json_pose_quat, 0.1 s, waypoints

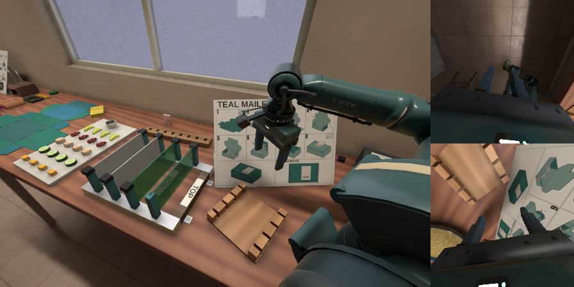R 316 -398 165, 5 -9 -99, 98 -16 7, 76. L 342 417 217, 0 0 -100, 30 -95 0, 35. Base. Camera 99 -52 485, 65 -48 -59, -60 -80 0
{"right": {"position": [0.316, -0.398, 0.165], "rotation": [0.051, 0.763, 0.645, -0.010], "gripper": 0.076}, "left": {"position": [0.342, 0.417, 0.217], "rotation": [0.001, -0.988, -0.151, 0.000], "gripper": 0.035}, "base": [0.000, 0.000, 0.000]}

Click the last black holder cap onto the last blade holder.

{"right": {"position": [0.294, -0.427, 0.165], "rotation": [0.044, 0.791, 0.610, -0.006], "gripper": 0.094}, "left": {"rotation": [0.001, -0.989, -0.146, -0.002]}}
